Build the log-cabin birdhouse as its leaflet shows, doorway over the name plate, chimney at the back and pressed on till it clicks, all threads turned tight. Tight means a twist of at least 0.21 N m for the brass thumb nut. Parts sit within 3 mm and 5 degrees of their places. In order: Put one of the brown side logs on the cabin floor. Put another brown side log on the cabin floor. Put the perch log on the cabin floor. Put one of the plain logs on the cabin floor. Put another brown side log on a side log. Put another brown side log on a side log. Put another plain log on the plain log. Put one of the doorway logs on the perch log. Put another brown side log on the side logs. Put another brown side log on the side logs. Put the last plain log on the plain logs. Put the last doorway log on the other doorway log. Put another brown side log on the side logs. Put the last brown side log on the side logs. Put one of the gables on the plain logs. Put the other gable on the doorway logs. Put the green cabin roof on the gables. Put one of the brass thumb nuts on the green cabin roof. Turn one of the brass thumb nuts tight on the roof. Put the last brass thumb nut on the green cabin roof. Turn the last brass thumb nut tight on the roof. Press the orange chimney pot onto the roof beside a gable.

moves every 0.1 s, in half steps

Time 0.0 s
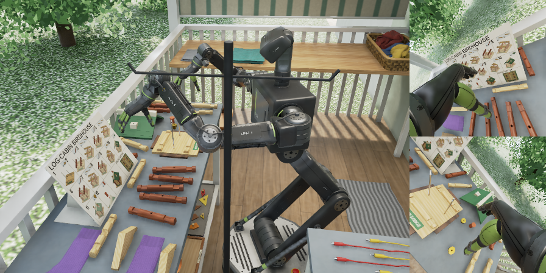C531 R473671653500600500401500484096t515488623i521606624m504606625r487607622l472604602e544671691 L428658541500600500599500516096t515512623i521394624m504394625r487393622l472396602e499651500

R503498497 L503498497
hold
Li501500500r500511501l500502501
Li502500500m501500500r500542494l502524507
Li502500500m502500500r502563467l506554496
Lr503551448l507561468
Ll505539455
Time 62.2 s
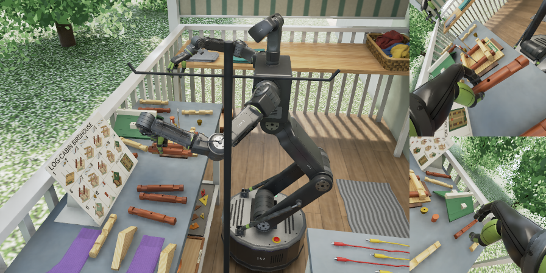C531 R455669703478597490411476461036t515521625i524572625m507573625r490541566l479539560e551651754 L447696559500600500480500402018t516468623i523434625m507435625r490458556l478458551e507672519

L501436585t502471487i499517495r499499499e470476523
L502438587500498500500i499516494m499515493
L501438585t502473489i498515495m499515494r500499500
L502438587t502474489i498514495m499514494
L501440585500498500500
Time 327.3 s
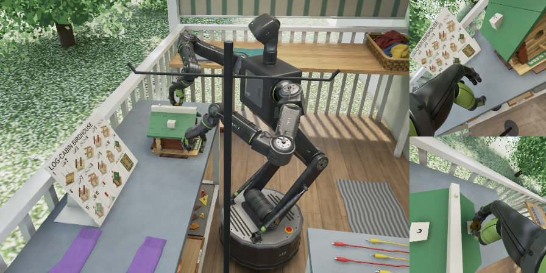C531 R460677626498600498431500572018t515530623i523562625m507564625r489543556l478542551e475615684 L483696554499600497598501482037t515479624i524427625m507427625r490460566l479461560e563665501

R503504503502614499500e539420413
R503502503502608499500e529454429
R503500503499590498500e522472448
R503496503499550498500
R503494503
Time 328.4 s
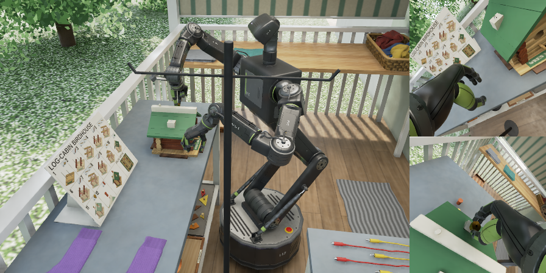C531 R460676627499600499508501600019t515529624i523562625m507564625r489543556l478542551e482602668 L483696554499600497598501482037t515479624i524427625m507427625r490460566l479461560e564665501

hold
hold
hold
Rt501509498i500496499m500495498
Rt500501500i500501500m500499500
Rt500498500i500502500m500502500
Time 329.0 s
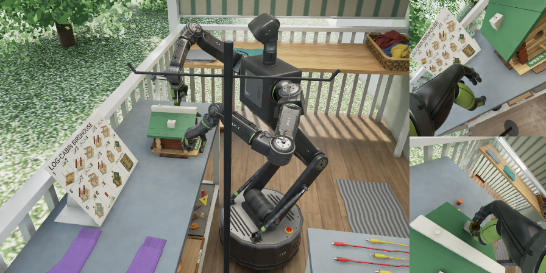C531 R460675627498600499508501600021t516527624i524563625m507564626r489543556l478542551e482601668 L483696554499600497598501482037t515479624i524427625m507427625r490460566l479461560e564665501

Rt500496500i500505500m500504500
Ri500504500m500504500
Ri500504500m500504500
Rr500500503l500500503
Ri500502500r500499504l501498505
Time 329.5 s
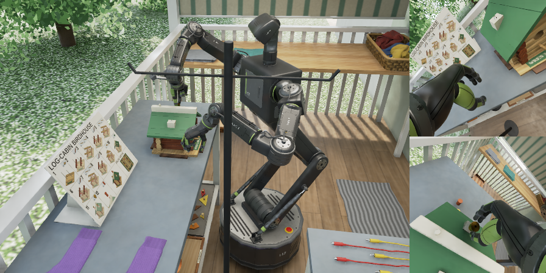C531 R460675627498600499508501600030t516524624i524568625m507570625r490543558l478542553e483601668 L483696554499600497598501482037t515479624i524427625m507427625r490460566l479461560e564665501

R501502502500478500500r500498507l501497505
R503506500500438500500l501498504
R503504500498408501500r500500503l500500503
R503498500498396501500r500500502l500500502e512484545
R503494503498392501500t499500500r500500502l500500502
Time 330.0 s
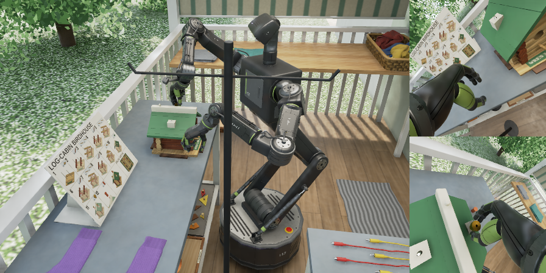C531 R460676626499600499440500580030t515524624i524569625m507570625r490541564l478539558e484599674 L483696554498600497598501482037t515479624i524427625m507427625r490460566l479461560e564665501

R503494503498392501500
R503494503500392503500r500499501e508506590
R503494500500392503500
R503496500498390501500r500499501e512536610
R503498500498390501500e507566620
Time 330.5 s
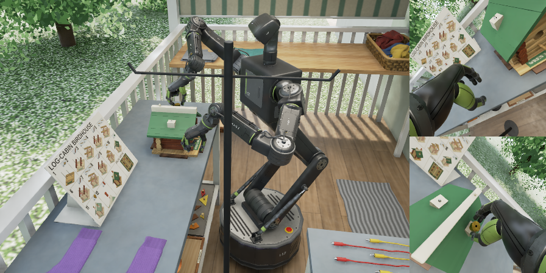C531 R460675626499600499401499489030t515524624i524569625m507570625r490540566l478539559e486602700 L483696554499600497598501482037t515479624i524427625m507427625r490460566l479461560e564665501

R503498503498396501500
R501498504498406501500
R500496503498412501500
R500496500498418501500
R500498500498424501500
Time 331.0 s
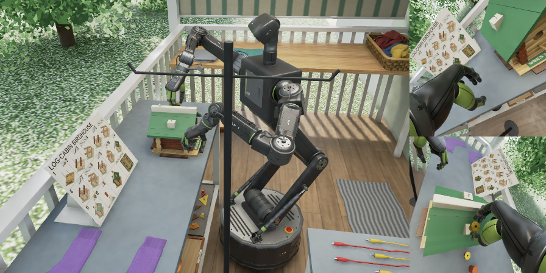C531 R461675627498600500444499417030t515524624i524569625m507570625r490540566l478539559e489619722 L483696554498600497598501482037t515479624i524427625m507427625r490460566l479461560e563665501

R500498500498424501500
R498498501498424501500
R498498501498418501500
R500498503498412501500
R501498502500404503500
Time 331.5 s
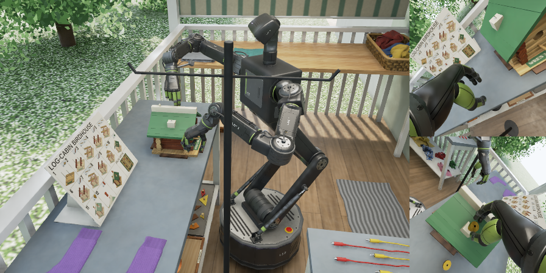C531 R460675627499600499519500402030t515524624i524569625m507570625r490540566l478539559e484629721 L483696554499600497598501482037t515479624i524427625m507427625r490460566l479461560e563665501

R503498500500398503500
R502498499501394502500
R502500499501392502500e456506414
R503500500501390502500
R503500500503392503500e470494405
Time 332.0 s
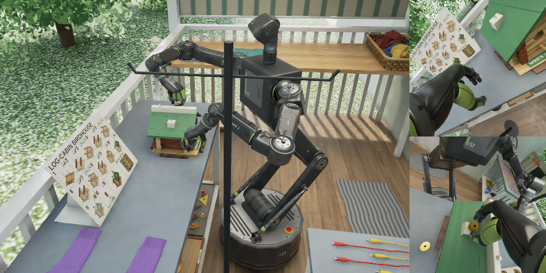C531 R460675627499600498593500464030t515524624i524569625m507570625r490540566l478539559e473632700 L483696554499600497598501482037t515479624i524427625m507427625r490460566l479461560e563665501

R503502500503390503500e479484403
R503502500501390504500
R503506503501388504500e493480420
R503506503503390503500e508446428
R501504502503394503500e518432441
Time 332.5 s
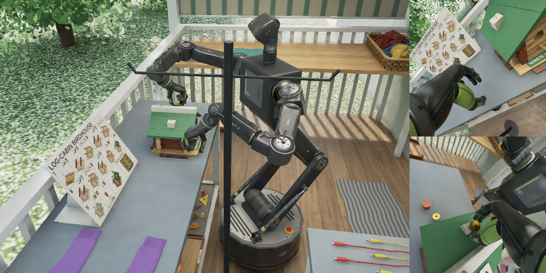C531 R461677627499600498578501562030t515524624i524569625m507570625r490540566l478539559e470626679 L483696554499600497598501482037t515479624i524427625m507427625r490460566l479461560e564665501

R500502503501408504500e516448457
R501500504501446502500
R501500504501482502500
R500500503
hold
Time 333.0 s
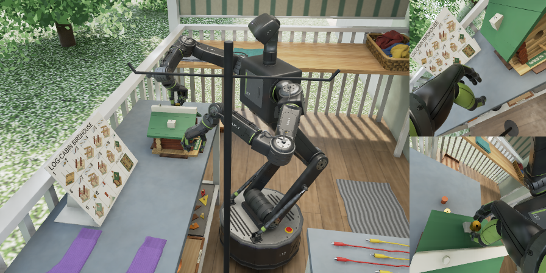C531 R460677627499600499553501585030t515524624i524569625m507570625r490540566l478539559e472619674 L483696554499600497598501482037t515479624i524427625m507427625r490460566l479461560e564665501

hold
hold
R503498503
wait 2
Rm500499500
Rt500510500i500490500m500495500
hold
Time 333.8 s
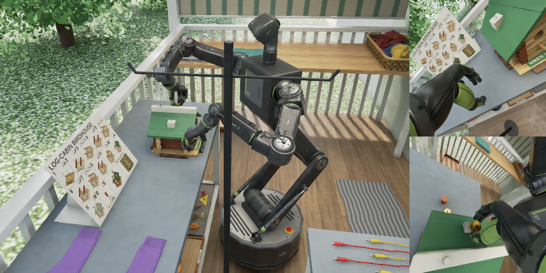C531 R461677627498600499553501585027t515526624i524567625m507568625r490540566l478539559e472619674 L483696554499600497598501482037t515479624i524427625m507427625r490460566l479461560e564665501

Rt500503500i500495500m500495500
Rt501497500i499500500m500495500
Rt501503499i499497499m500499499
Rt501512497i499493498m499497498r500501499l501500499
Rt501519496i499491498m499496498r500500497l501500497
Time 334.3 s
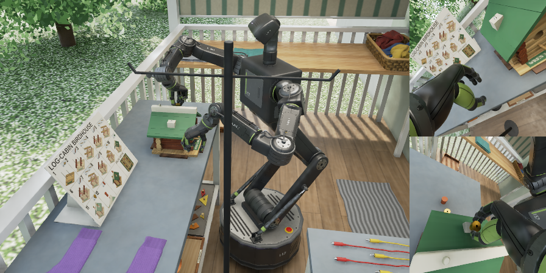C531 R461677627498600499553502585021t514527624i524563625m506564625r490540566l479539559e472619674 L483696554498600497598501482037t515479624i524427625m507427625r490460566l479461560e564665501

Rm500495498
Rt502516496r500500497
Rt502516495i499491497m500495498r500500497l501501498
R503498503500526500500t502515495l501501498e500500503
R503498503500568500500t502516495r500500497l500500498
